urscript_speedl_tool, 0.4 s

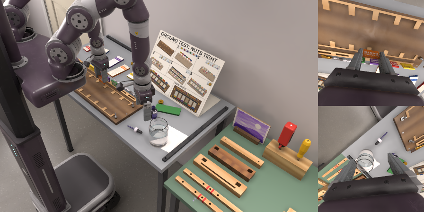R -49 825 876, 0 100 0, -35 0 94, 94. L -283 919 1217, -1 100 0, -71 -1 70, 47. Base. Camera 1828, 1 68 74, 100 -2 0

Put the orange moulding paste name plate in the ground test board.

speedl(in_tool([0.000, 0.000, 0.000, 0.00, 0.00, 0.00]), a=5) # right
rq_move(0) # right
speedl(in_tool([-0.101, -0.210, 0.005, 0.00, 0.00, 0.00]), a=5) # left
rq_move(155) # left
set_base([0.000, 0.000, 0.000])
